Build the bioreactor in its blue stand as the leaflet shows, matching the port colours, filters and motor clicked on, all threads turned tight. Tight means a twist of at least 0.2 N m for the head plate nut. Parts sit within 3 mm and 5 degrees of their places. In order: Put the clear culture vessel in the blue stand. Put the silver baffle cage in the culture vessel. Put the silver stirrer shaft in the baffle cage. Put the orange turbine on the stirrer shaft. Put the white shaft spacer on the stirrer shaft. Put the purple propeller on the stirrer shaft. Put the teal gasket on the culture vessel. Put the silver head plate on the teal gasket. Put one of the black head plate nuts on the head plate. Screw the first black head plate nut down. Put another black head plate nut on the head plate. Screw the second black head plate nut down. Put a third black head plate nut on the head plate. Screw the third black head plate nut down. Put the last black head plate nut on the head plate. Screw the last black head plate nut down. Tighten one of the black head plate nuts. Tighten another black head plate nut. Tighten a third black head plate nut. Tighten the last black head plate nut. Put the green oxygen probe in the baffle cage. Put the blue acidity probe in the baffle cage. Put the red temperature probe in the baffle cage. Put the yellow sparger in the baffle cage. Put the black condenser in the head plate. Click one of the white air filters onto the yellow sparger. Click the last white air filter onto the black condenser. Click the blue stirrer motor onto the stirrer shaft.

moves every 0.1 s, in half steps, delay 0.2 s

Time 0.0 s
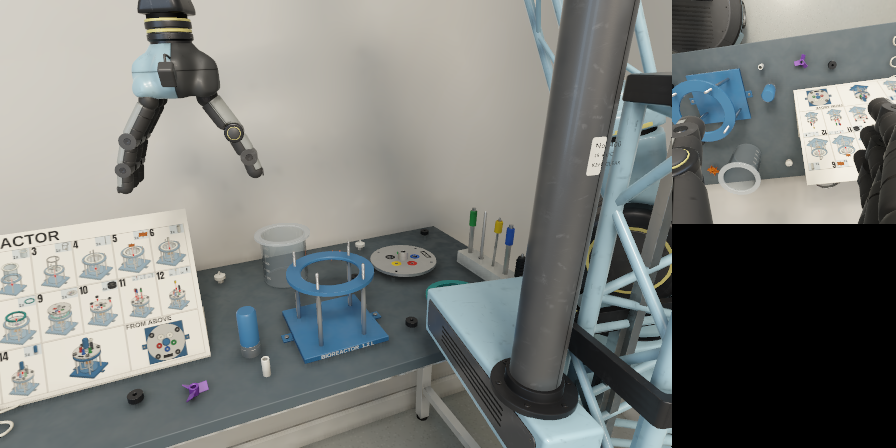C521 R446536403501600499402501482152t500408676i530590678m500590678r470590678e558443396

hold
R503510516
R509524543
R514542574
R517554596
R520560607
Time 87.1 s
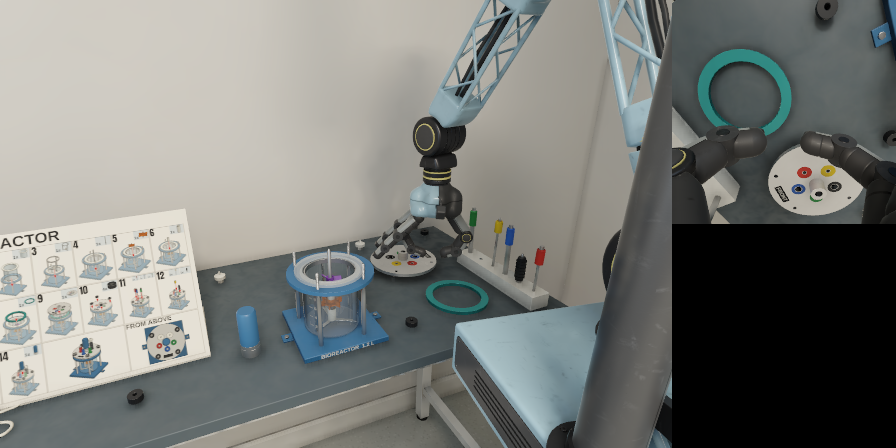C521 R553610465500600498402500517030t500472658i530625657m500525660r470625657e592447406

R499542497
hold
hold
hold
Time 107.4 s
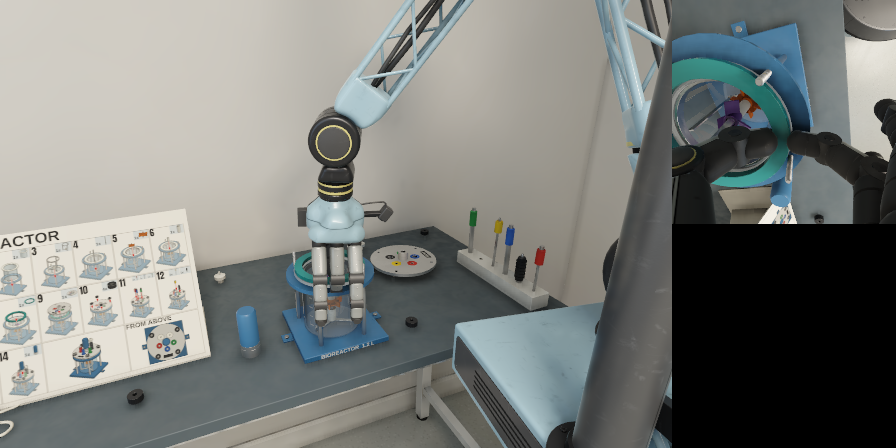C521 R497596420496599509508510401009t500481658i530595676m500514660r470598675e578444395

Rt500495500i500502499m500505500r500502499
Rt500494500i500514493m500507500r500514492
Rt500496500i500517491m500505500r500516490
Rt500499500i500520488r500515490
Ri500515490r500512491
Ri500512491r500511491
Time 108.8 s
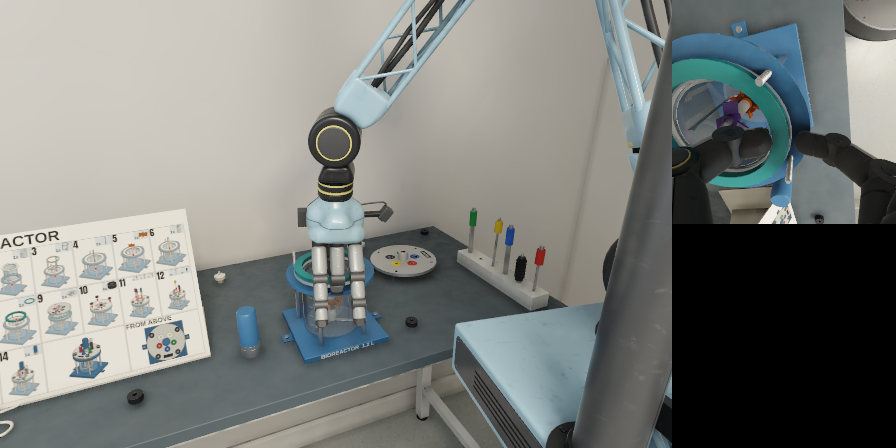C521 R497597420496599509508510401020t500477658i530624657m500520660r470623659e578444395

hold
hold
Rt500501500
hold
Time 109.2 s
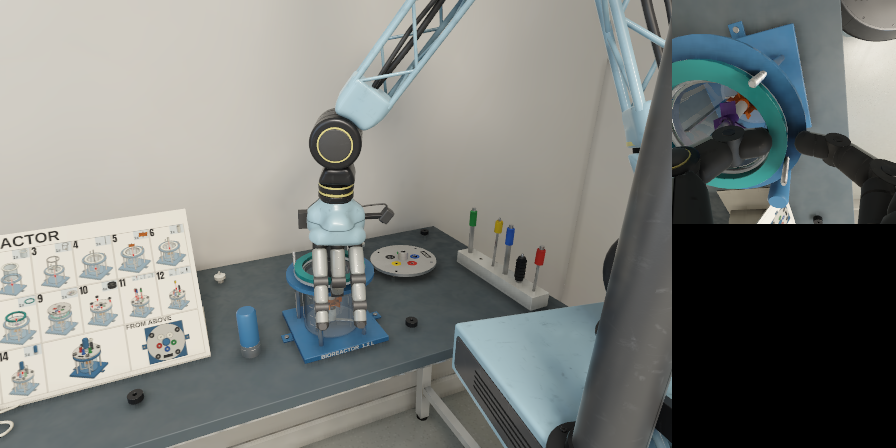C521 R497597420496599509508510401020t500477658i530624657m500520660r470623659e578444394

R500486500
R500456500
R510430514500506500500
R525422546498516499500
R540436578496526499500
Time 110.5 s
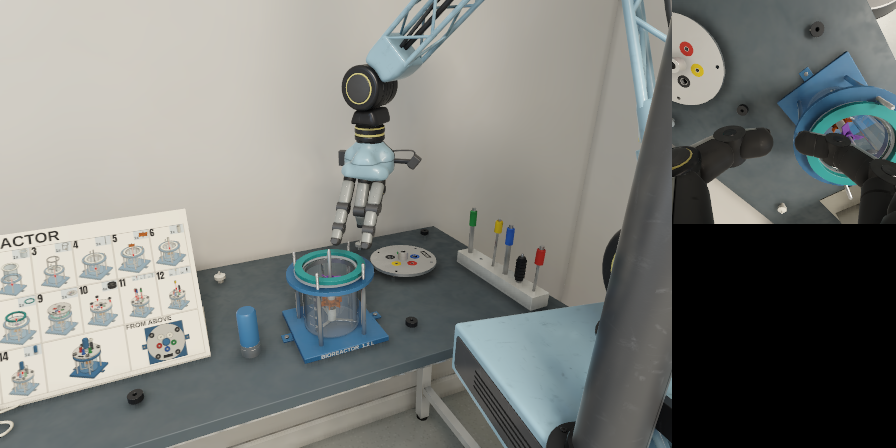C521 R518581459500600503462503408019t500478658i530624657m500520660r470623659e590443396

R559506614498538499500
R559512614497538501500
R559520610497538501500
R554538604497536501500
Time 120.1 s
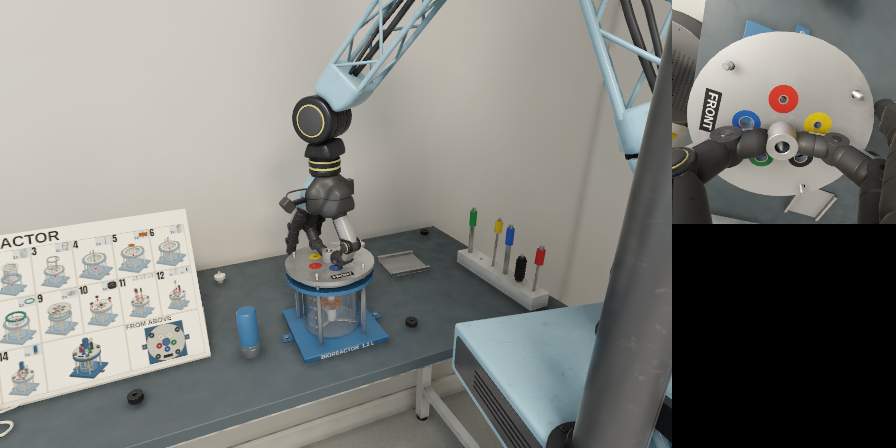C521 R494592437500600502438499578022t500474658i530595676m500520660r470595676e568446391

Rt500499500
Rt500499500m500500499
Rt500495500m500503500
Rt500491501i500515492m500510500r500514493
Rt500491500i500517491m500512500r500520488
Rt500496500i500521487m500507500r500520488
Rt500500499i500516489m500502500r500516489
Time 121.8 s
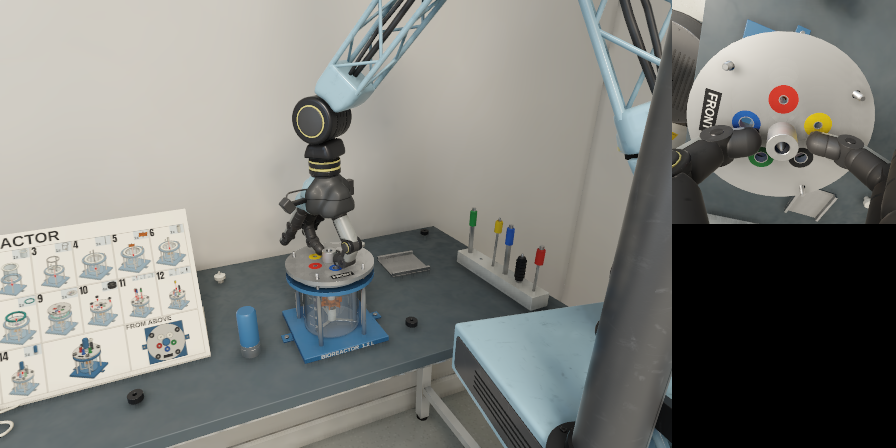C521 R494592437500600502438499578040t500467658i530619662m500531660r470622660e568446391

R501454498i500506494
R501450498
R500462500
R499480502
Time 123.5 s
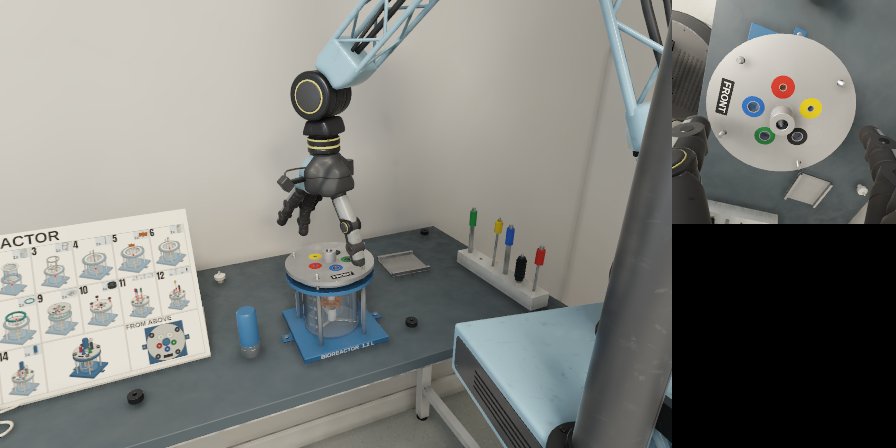C521 R494582437500600502438499578152t500411677i530625657m500589678r470625657e573443387

R515476549t500506500m500493500
R525482584t500509500m500490500
R532502607501502503500t500511500m500490500
R535516619t500510500m500489500
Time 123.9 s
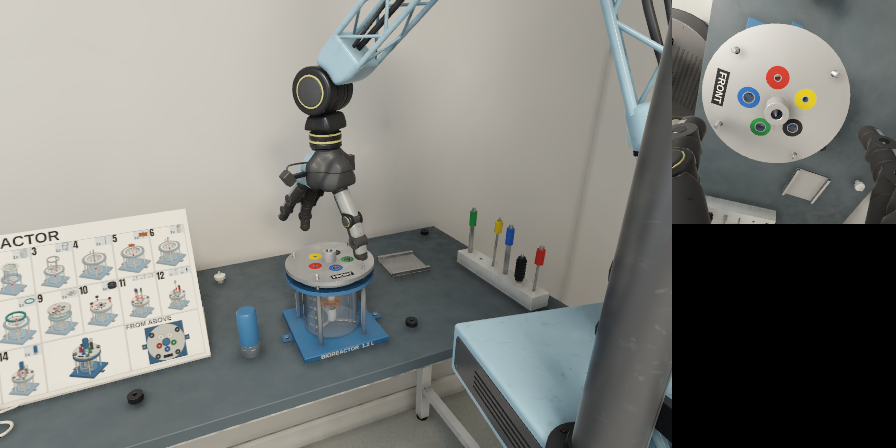C521 R496580441500600502438499578152t500410676i530625657m500586678r470625657e574443387

R537524617501500503500t500508500m500489500
R535536612t500507500m500489500
R532550607t500506500m500489500
R526570593501500503500t500506500m500489500
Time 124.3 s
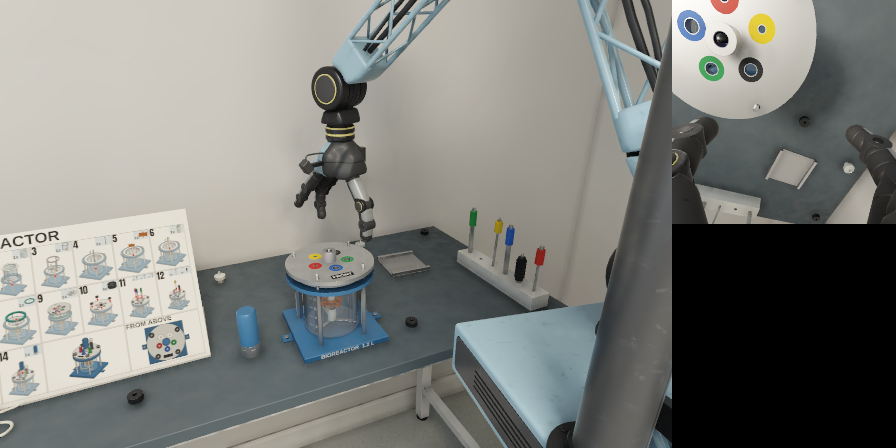C521 R502582464499600502438498578127t500422676i530625657m500573678r470625657e573447398

R522588575t500507499m500489500
R515608545t500508499m500489500
R506614519t500508499m500488500
R501602503t500509500m500488500
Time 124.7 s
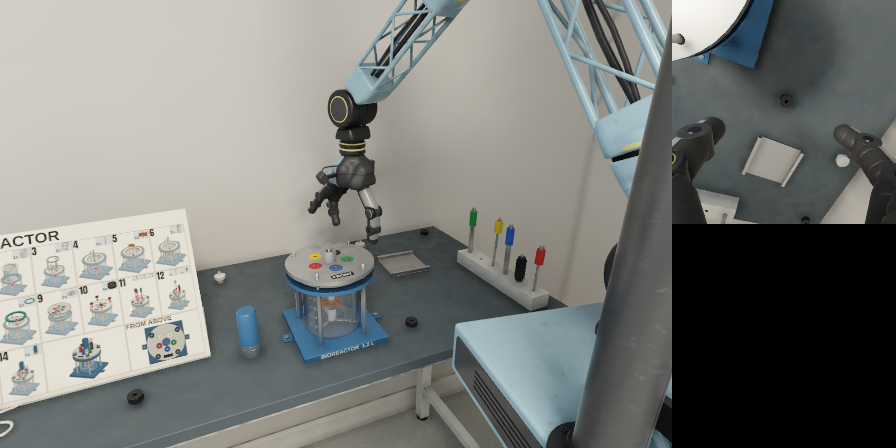C521 R508596483498600501438497578108t500429677i530625657m500560678r470625657e570455414

R499576497t500509500m500488500
R499540497t500510500m500489500
Rt500510500m500488500
Rt500509500m500488500
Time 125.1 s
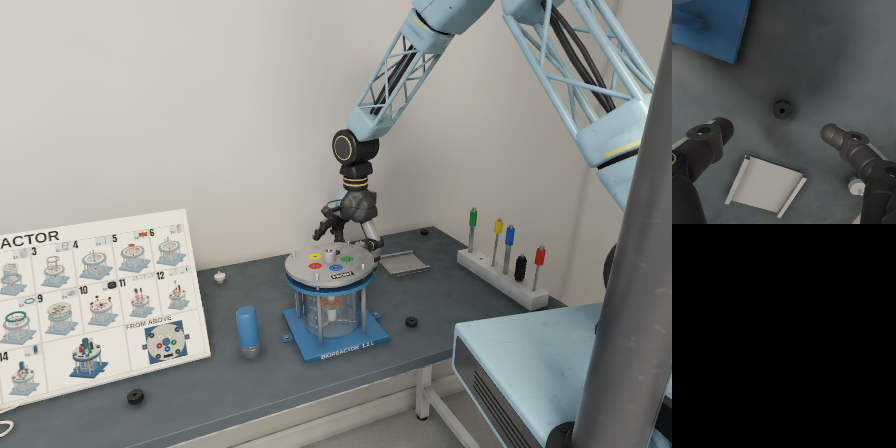C521 R509616486498600502438497578085t500438676i530625657m500546678r470625656e565463425

R501500498t500509500m500489500
Rt500510500m500495500
Rt500511500m500496500
Rt500512500
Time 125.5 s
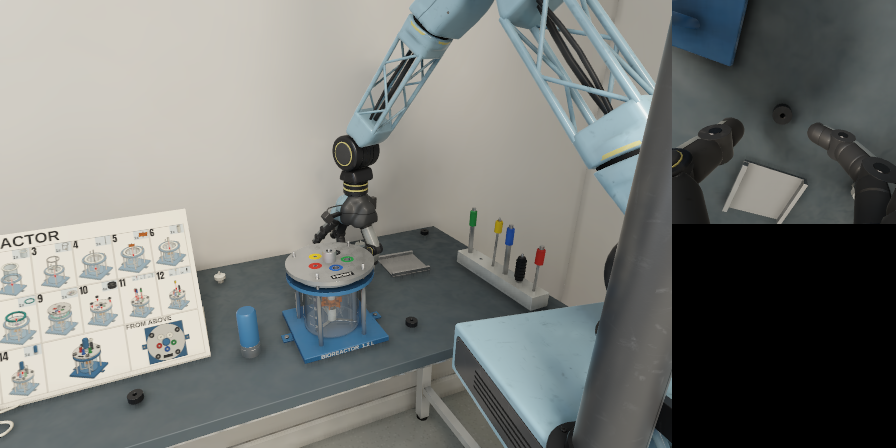C521 R509618486497600502438496578061t500448676i530625657m500533678r470625657e564464425

Rt500512500
Rt500512500
Rt500508498i500497503m500486496r500497503
R502502501t500501500i500500501m500499500r500500501
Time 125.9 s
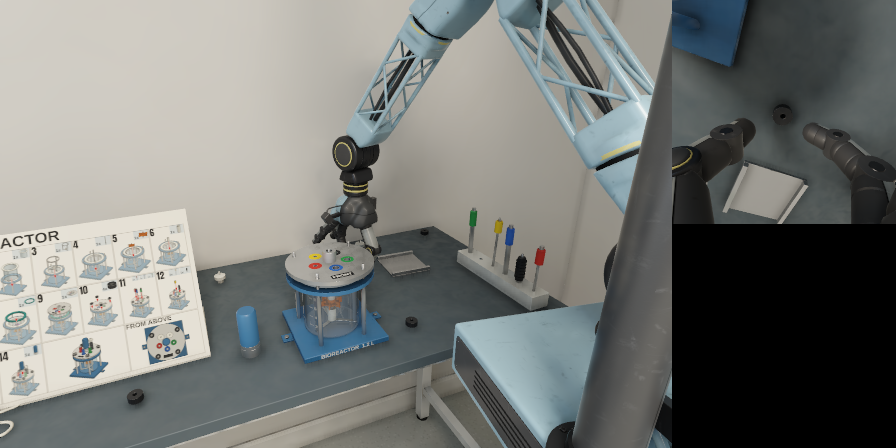C521 R509618486497600502438496578045t500461676i530625657m500529678r470625657e564464425

R501524503t500502500
R501548504t500502501
R499556502
R500544500i500501499r500501499
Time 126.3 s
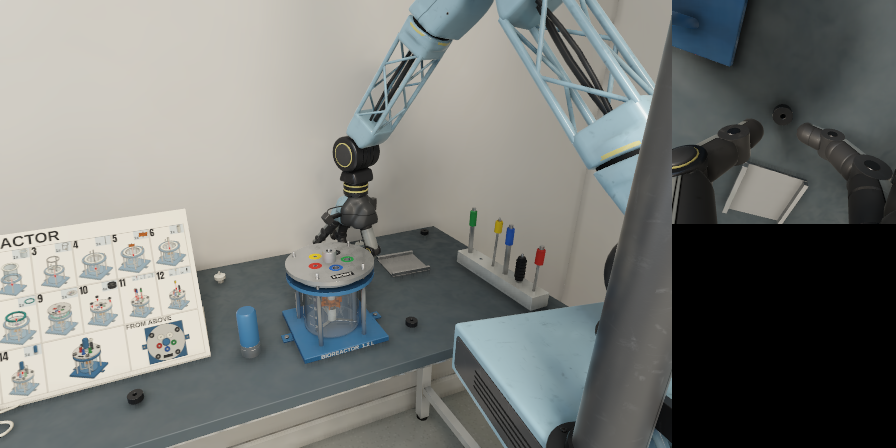C521 R509619486497600502438496578035t500467676i530625657m500525678r470624657e563465426

R501524498m500501500
R500510500
hold
hold
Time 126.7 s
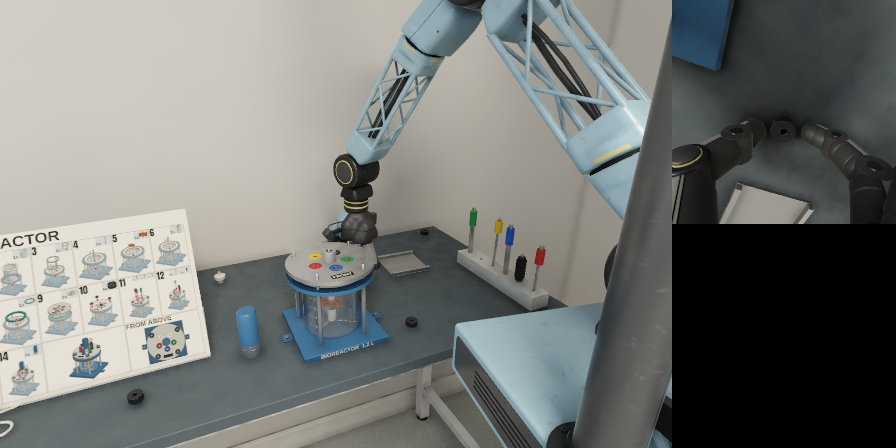C521 R509628486497600502438497578035t500469676i530623658m500528678r470623658e560469430

Rt500503500m500496500
Rt500505500m500495500
Rm500495500
Rt500505500m500495500
Rt500505500m500495500
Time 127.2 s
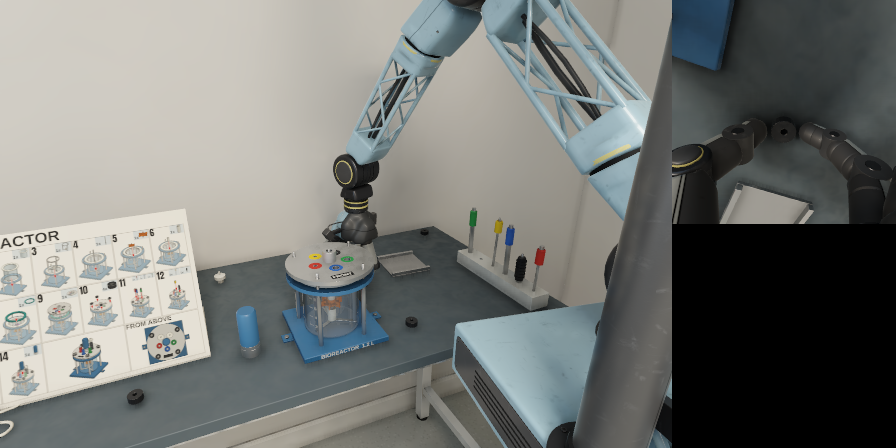C521 R509628486498600502438497578030t500471676i530623658m500525678r470623658e560469430

Rt500505500
Rt500503499m500496499
Rt500509497i500499501m500486495r500499501
Rt500516494i500495504m500476489r500495504
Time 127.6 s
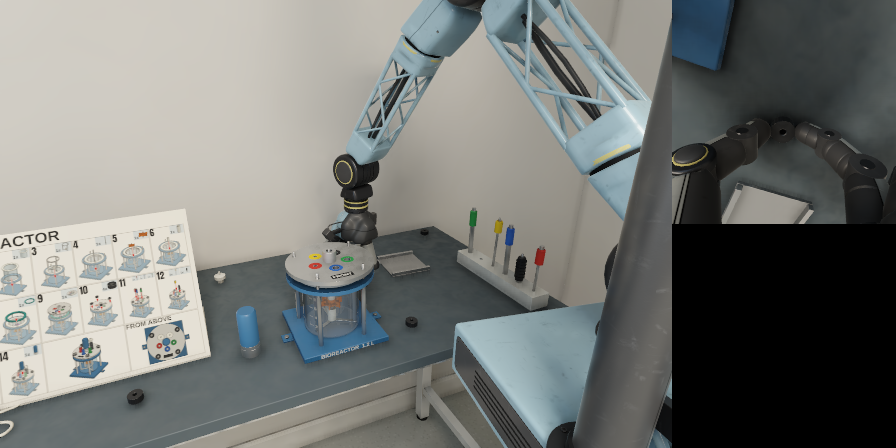C521 R509628486498600502438497578023t500475676i530623658m500521679r470623658e560469430

Rt500518493i500491507m500472487r500491507
Rt500519493i500491507r500491507
Ri500492506r500492506
Ri500492505r500492505
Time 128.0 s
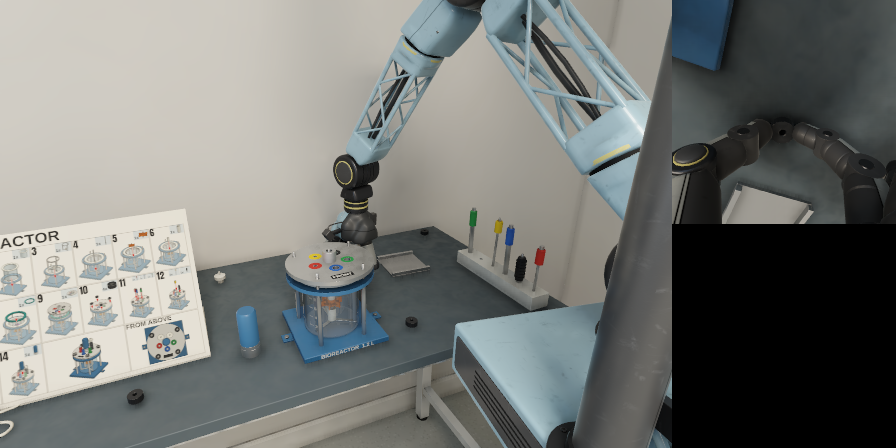C521 R509628486498600502438497578019t500476675i530617663m500518677r470617663e560470430

Ri500492505r500492505
Ri500492505r500492505
R500488500i500492505r500492505
R500460500i500492504r500492504
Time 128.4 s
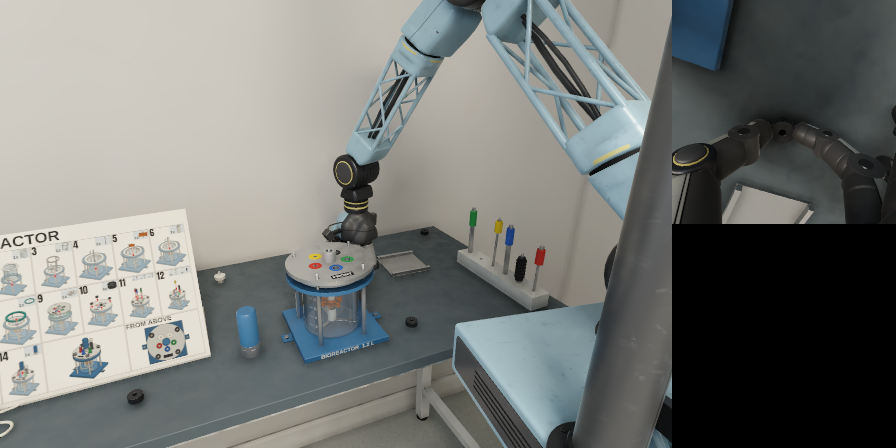C521 R509628486498600502438497578018t500477675i530608670m500518677r470607670e560470430

R500426500
R500396500
R500380500i500496502r500496502
R501374498
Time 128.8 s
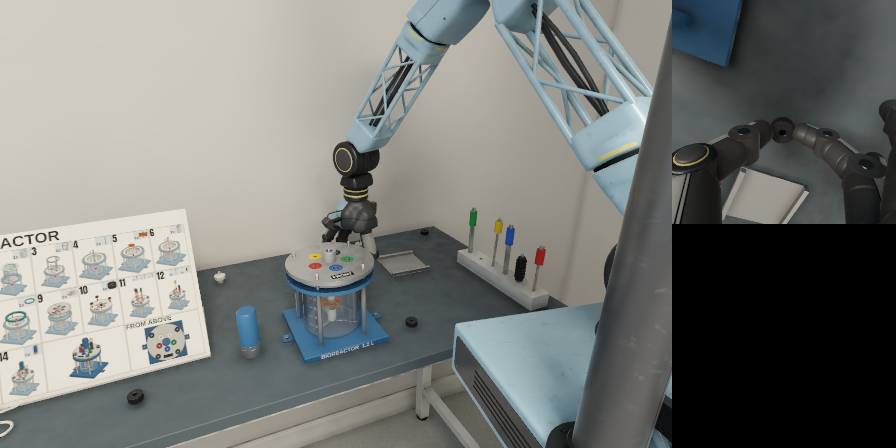C521 R509618486497600502438496578018t500477675i530599675m500518677r470599675e563466427

R496380486
R488390465
R481406437498500499500
R474428412496500499500
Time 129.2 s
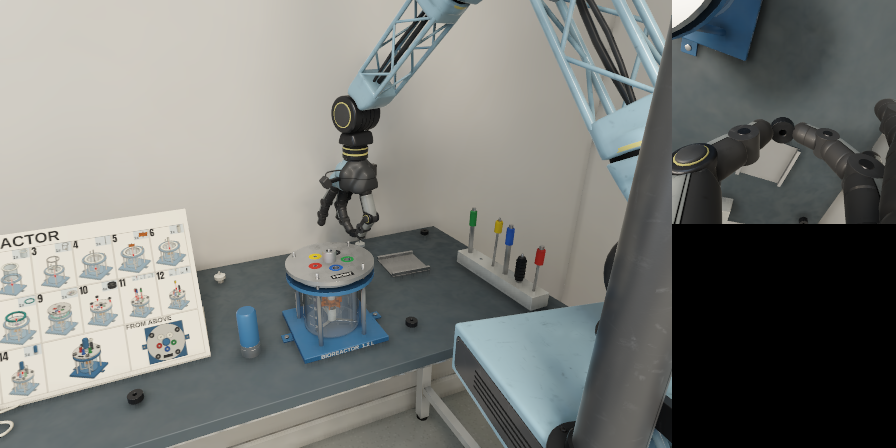C521 R508594484497600503438496578018t500477675i530595676m500518677r470595676e570455415

R469450395
R466468386496500499500
R465480383
R465486383
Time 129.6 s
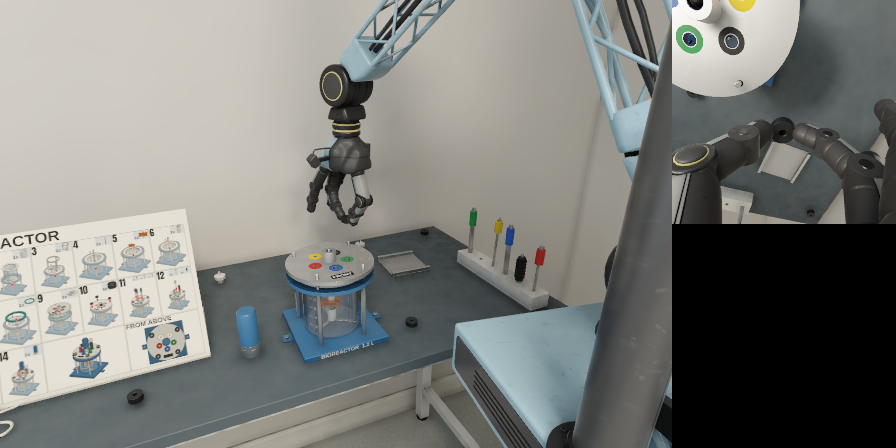C521 R503580466497600502438497578018t500477675i530595676m500518677r470595676e574447400

R465488383496500501500
R465488381
R467492382496500501500
R465498383
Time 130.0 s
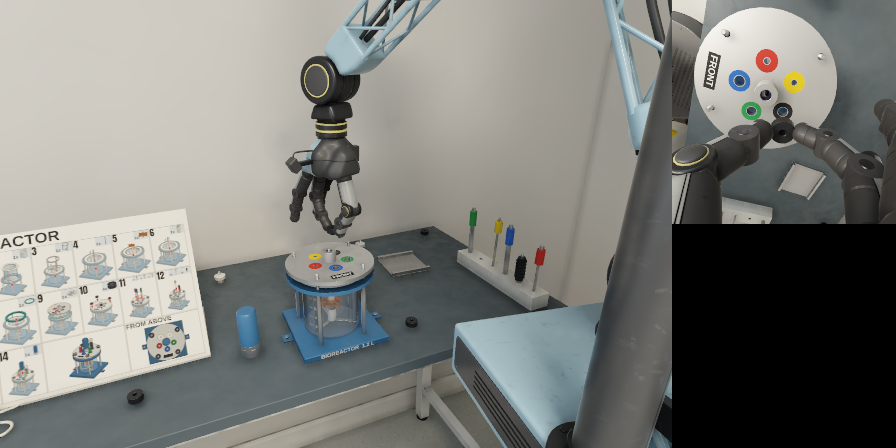C521 R496577442497600500438498579018t500477675i530595676m500518677r470595676e576443387

R472512400496500499500
R481532437
R492540472
R498526493
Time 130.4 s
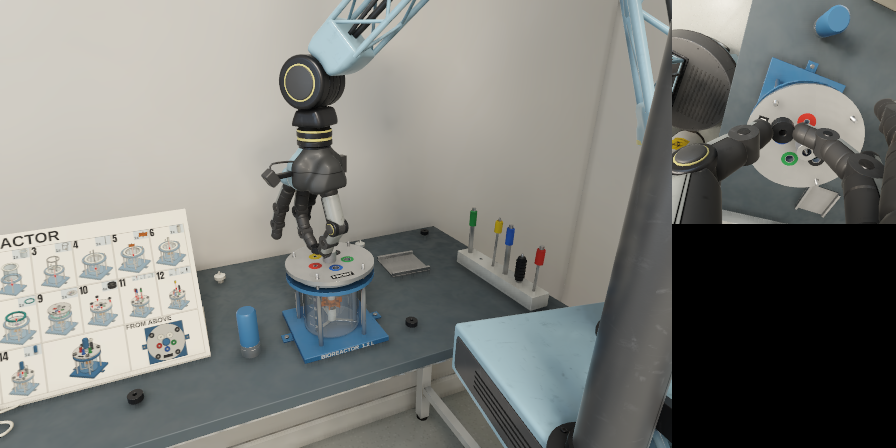C521 R490577420498600499438499579018t500477675i530595676m500518677r470595676e576441379

hold
hold
hold
hold
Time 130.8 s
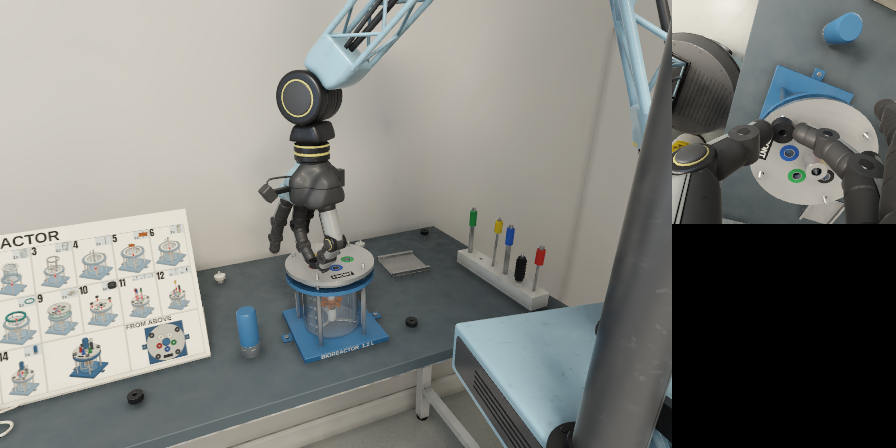C521 R489582418498600498438500579018t500477675i530595676m500518677r470595676e574441381

R501506503497500503500
R501514504494500504500
R501518504495500503500
R500518500
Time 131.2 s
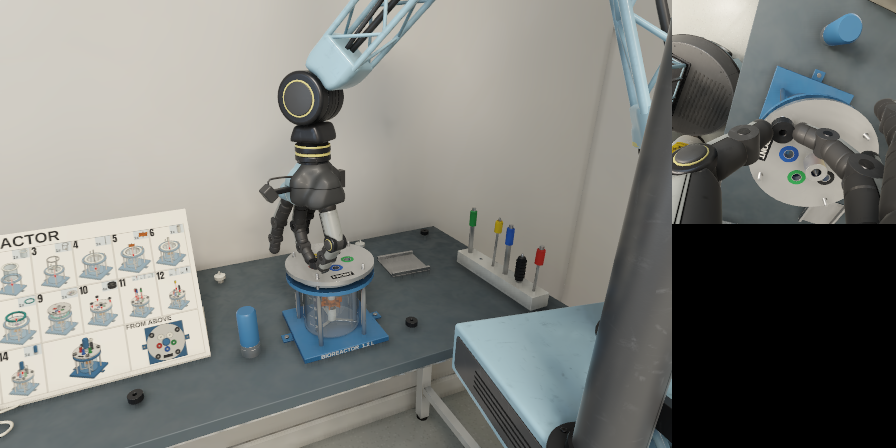C521 R489583418497600497438500579018t500477675i530595676m500518677r470595676e574442381

R501516498
R500514500
R499508502
hold
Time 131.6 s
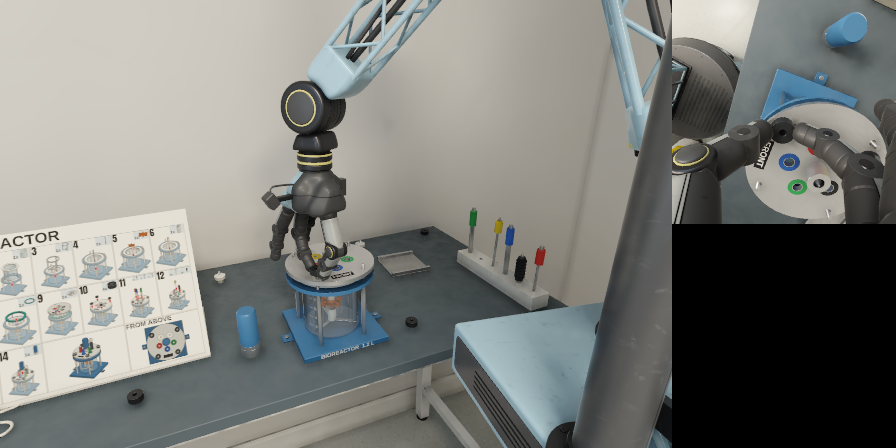C521 R489586418496600495438501579018t500477675i530595676m500518677r470595676e572442384

hold
Rt500514495m500481493
Rt500505499m500493498
Rt500499500m500500501
Rm500501500
R500502500
Rt500500499m500501499
Rt500498500m500503500
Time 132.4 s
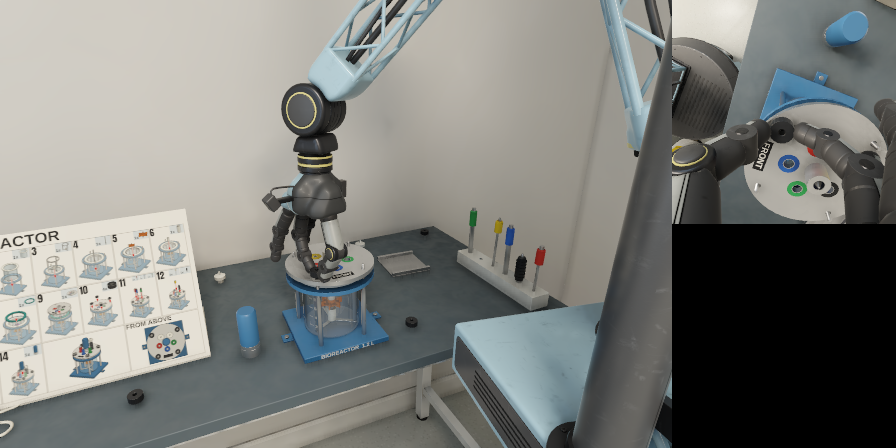C521 R489587418496600496438501579021t500475676i530595676m500519677r470595676e572443384

Rt500493500i500510495m500508500r500510495
Rt500492500i500517491m500509501r500517491
Rt500495500i500517490m500507501r500522486
Rt500499500i500515490r500519487
Ri500511491r500511491
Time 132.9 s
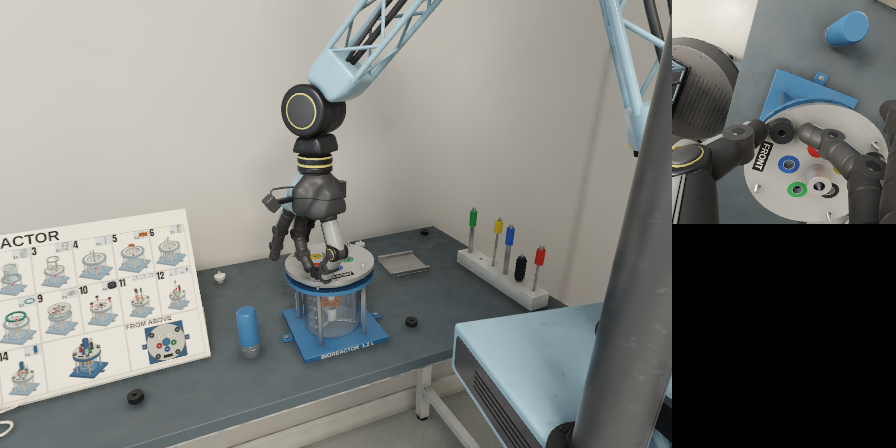C521 R489587418496600496438501579032t500470676i530603673m500526677r470603673e572443384

Ri500511491r500508493
R500496500508500502500i500508493
R501490498517500506500r500504497
R499488496521500507500
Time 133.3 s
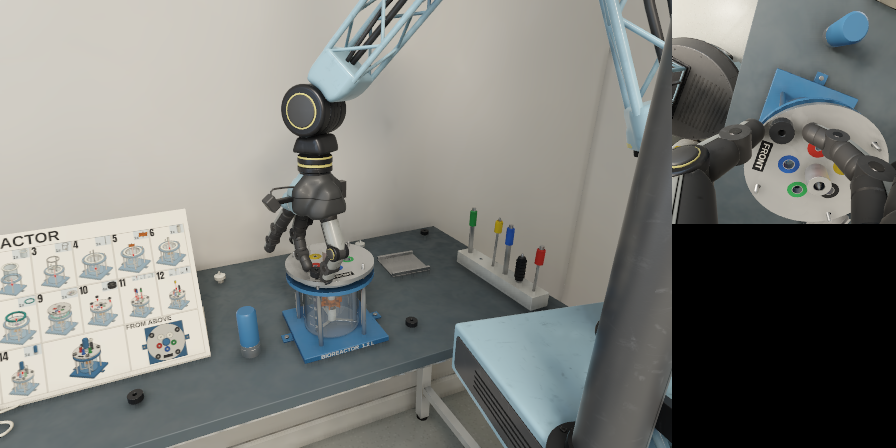C521 R489587418496600496438501579037t500469676i530619661m500529678r470621660e572443384

R501488496519500506500
R500494500511500504500
hold
R500500500
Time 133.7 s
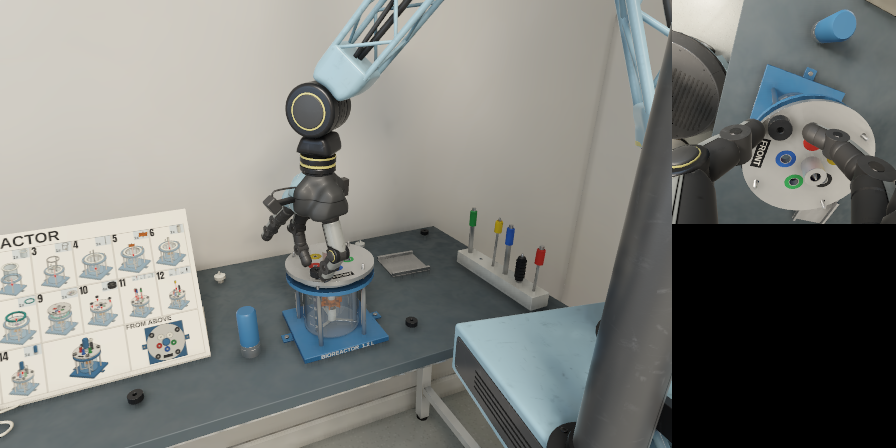C521 R489585418492599508438489578037t500469676i530624657m500529678r470625657e575441378

hold
R496500499
R476500503
R456500507
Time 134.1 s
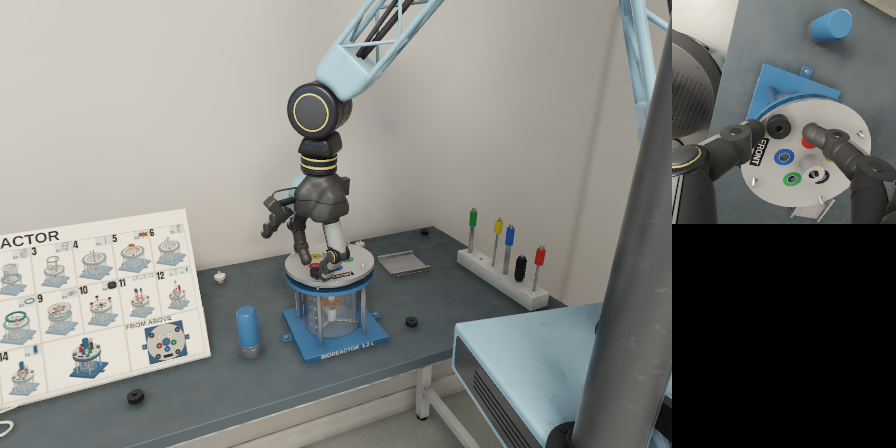C521 R489585418492599510438487578037t500469676i530624657m500529678r470625657e575440377

R451498515
R460494527
R479488539502500501500
R496486545t500504500
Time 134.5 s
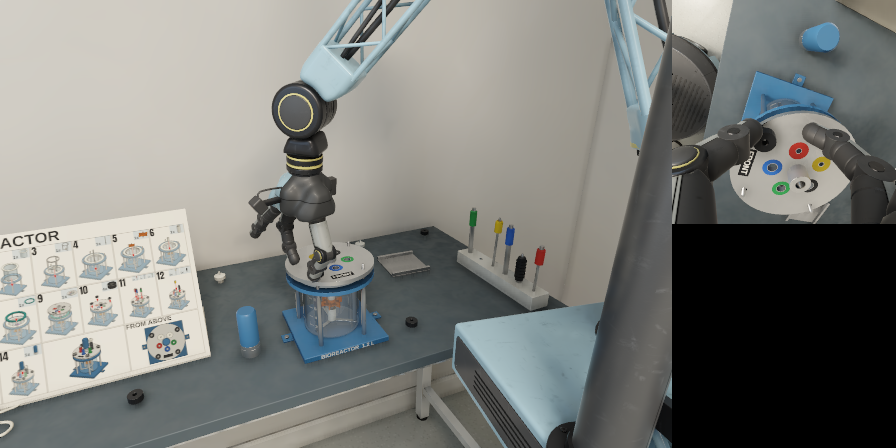C521 R482585419492599509438488578039t500466676i530624657m500529678r470625657e571442380

R516492541
R532500530t500501500
R543508510
R545512492t500499500
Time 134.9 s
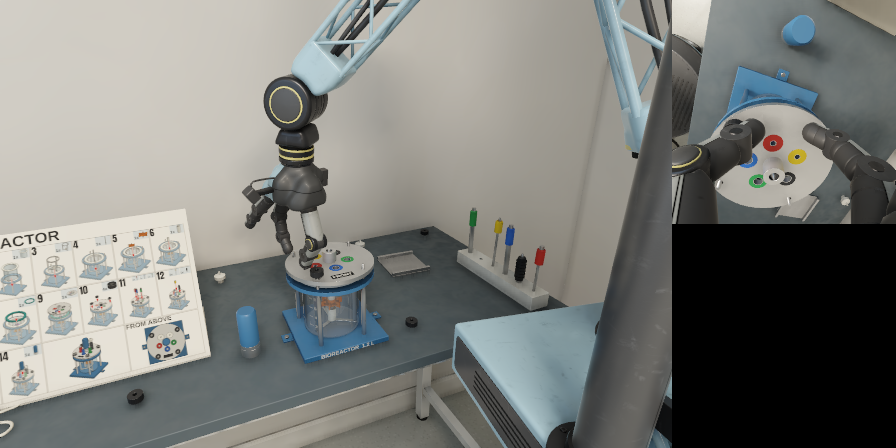C521 R480583427492599510439487578036t500469676i530624657m500529678r470625657e569443383

R535512476
R522510465t500496501
R500506460t500494502
R481504460t500492502
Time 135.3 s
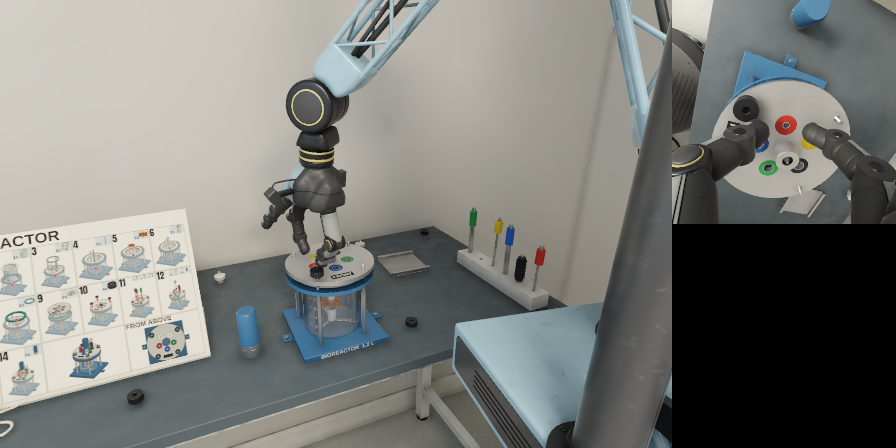C521 R488584427491599510438487578032t500473675i530624657m500529678r470625657e574441381

R462506467t500492502
R452508480t500494502
R453506502t500496502
R462500521t500499501
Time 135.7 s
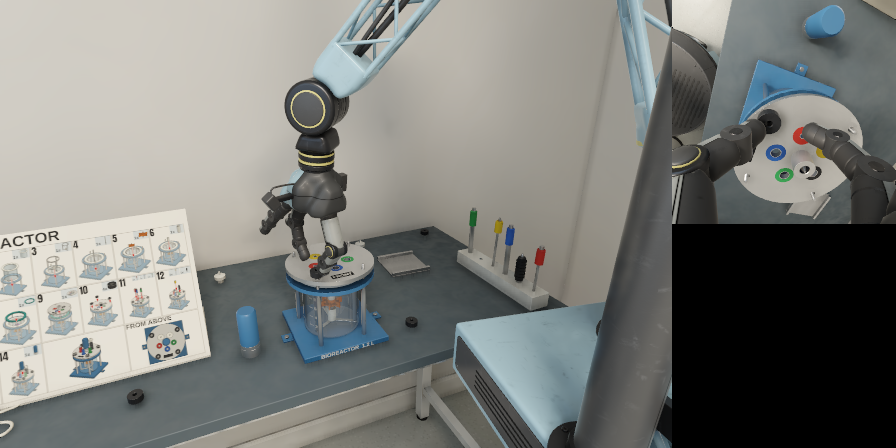C521 R487584420492599510438487577037t500468675i530624657m500529678r470625657e574441378

R477490537t500502500
R494486544t500504500
R515492543t500505499
R535500535t500505499
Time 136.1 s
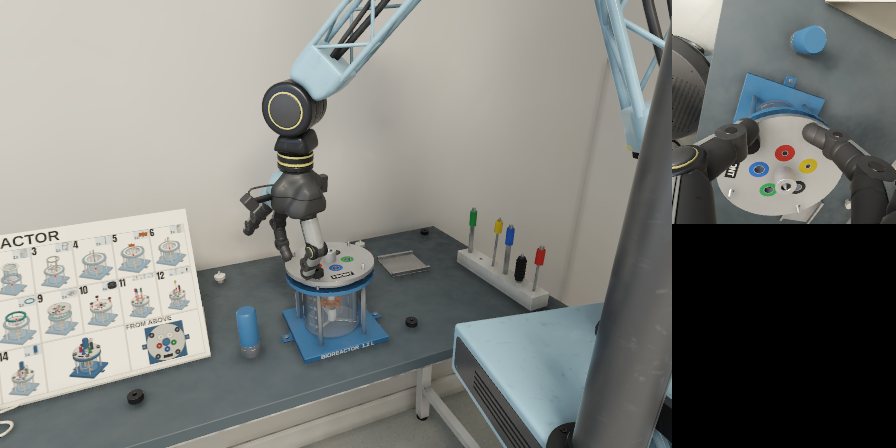C521 R479584422492599510438487578043t500463677i530624657m500529678r470625657e569443382

R542508512
R545512492
R537512476
R524510466t500496501
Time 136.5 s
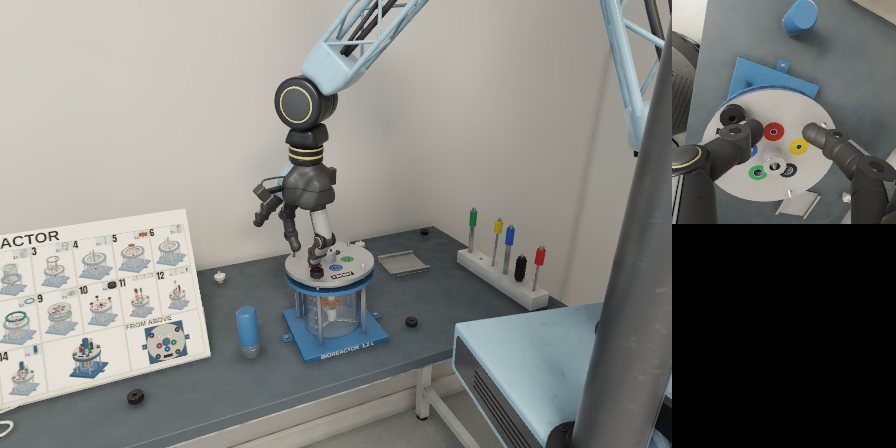C521 R484584429492599510439487578037t500469676i530624657m500529678r470625657e571442382

R500506460t500495501
R480506460t500493502
R462504467t500493502
R452506480t500495502
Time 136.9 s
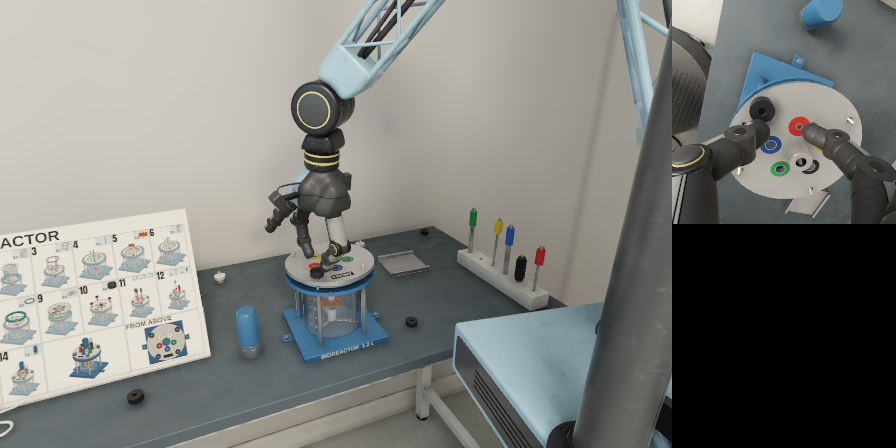C521 R490585424492599510438487578032t500473675i530624657m500529678r470625657e575441379

R453504503
R462498521
R476490536t500503500
R493488546t500505499
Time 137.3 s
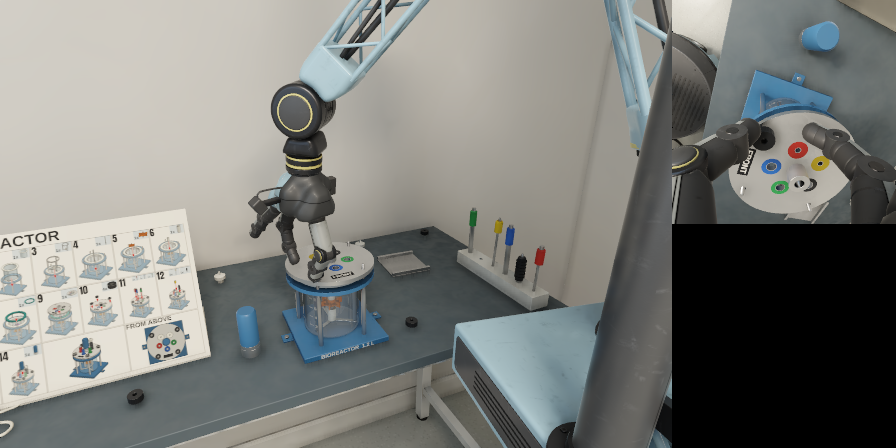C521 R482585419492599510438488578042t500464677i530624657m500529678r470625657e570442380

R515492545t500506499
R535500535
R542506512
R543512491
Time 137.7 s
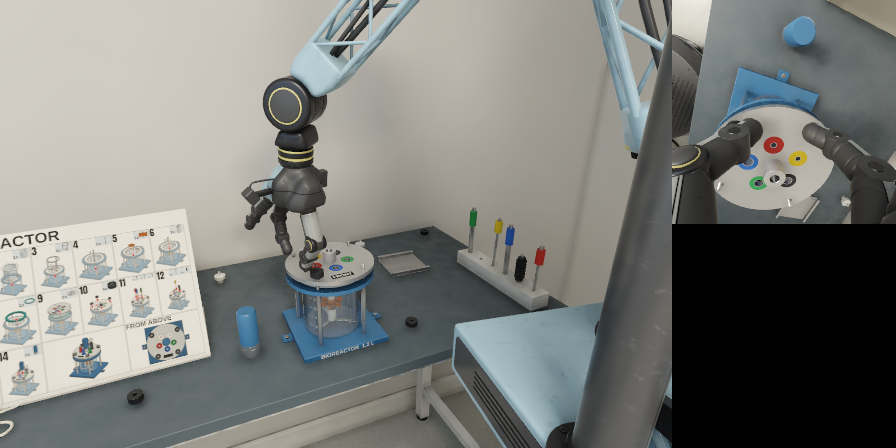C521 R480583427492599510439487578039t500467677i530624657m500529678r470625657e569443383

R535512476
R522510465t500496501
R500508460t500494501
R480506460t500492502
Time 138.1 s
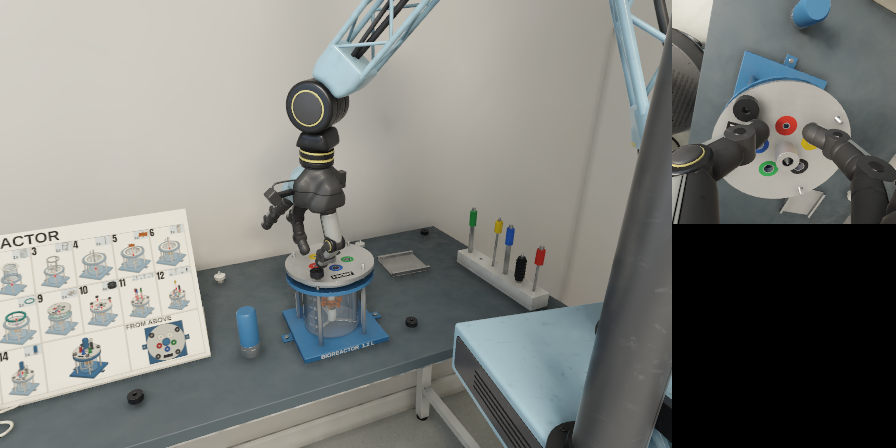C521 R488585427491599510438487578032t500473675i530624657m500529678r470625657e574441381

R462504467t500492502
R451506482t500494502
R453504503
R460498520t500501500
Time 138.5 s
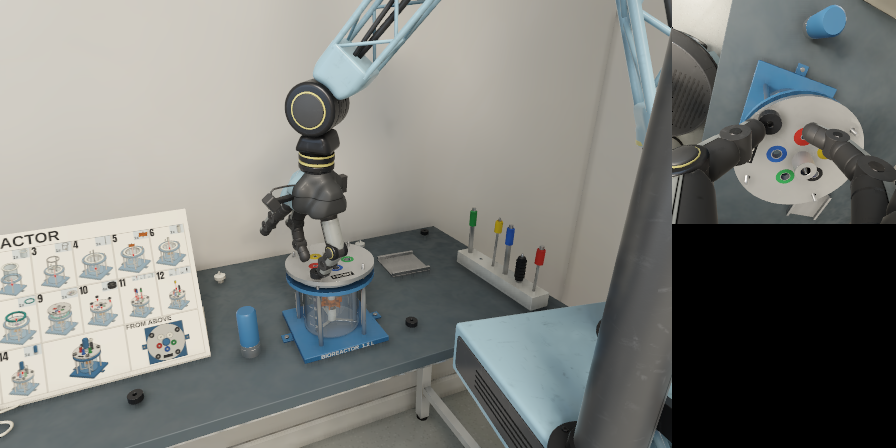C521 R487585420492599510438487577038t500468676i530624657m500529678r470625657e573441379

R476490536t500503500
R493486546t500505499
R515492543t500506499
R535500535t500505499
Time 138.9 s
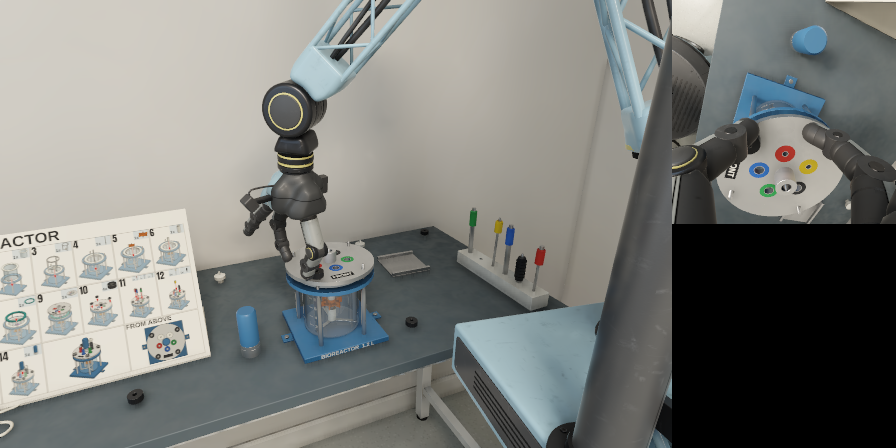C521 R479584422492599510438487578043t500463677i530624657m500529678r470625657e569443382

R542508512
R543512491t500501500
R535512476
R521510467
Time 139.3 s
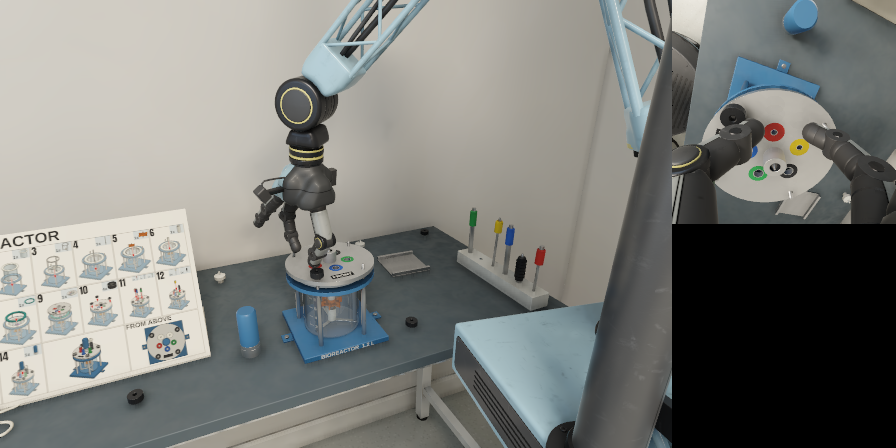C521 R484584429492599510439487578036t500469676i530624657m500529678r470625657e571442383

R500508462t500494501
R480504460t500492502
R462504467t500492502
R452508480t500494502
